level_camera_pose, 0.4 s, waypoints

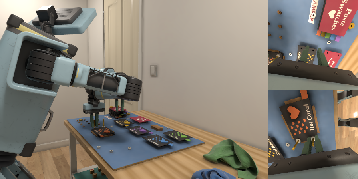R -219 315 1028, 0 100 0, -85 0 -52, 13. L -93 270 1226, 0 100 1, 85 0 52, 28. Base. Camera 358, 0 11 99, 100 -1 0
R445579507500600500415500448013 L477567557500600501585500552028 B500500500

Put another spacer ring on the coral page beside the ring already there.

R445581507500600500415500448028
